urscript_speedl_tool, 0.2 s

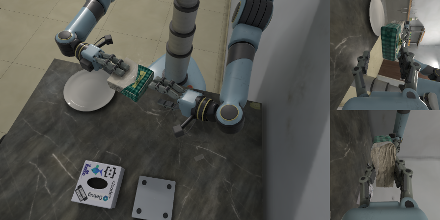R -109 492 357, 86 3 -51, 4 -100 1, 32. L 0 496 294, -80 34 50, -24 -94 25, 70. Camera 1400, 4 90 43, 100 -5 0

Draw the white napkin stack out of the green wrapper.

speedl(in_tool([-0.015, -0.022, 0.011, -0.05, 0.27, 0.00]), a=5) # right
rq_move(194) # right
speedl(in_tool([-0.021, -0.017, -0.002, -0.56, 0.33, -0.13]), a=5) # left
rq_move(83) # left
